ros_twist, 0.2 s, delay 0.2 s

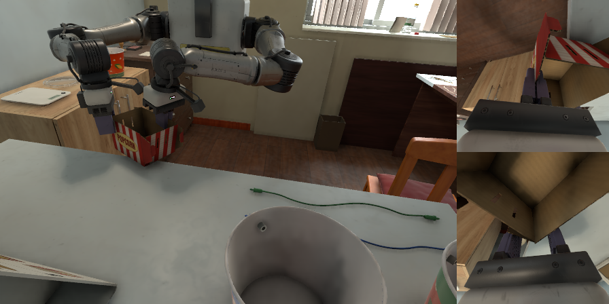R 626 -119 931, 4 8 -100, 88 46 7, 45. L 580 18 941, -10 -18 -98, 88 -47 0, 1. Base. Camera 1188 298 1250, -84 -14 -52, -19 98 5

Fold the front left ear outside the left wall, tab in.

right_twist: {linear: {x: 0.010, y: 0.007, z: 0.000}, angular: {x: 0.06, y: -0.04, z: 0.00}}
right_gripper: {position: 0.045}
left_twist: {linear: {x: 0.000, y: 0.000, z: 0.000}, angular: {x: 0.00, y: 0.00, z: 0.00}}
left_gripper: {position: 0.001}
cmd_vel: {linear: {x: 0.000, y: 0.000}, angular: {z: 0.00}}
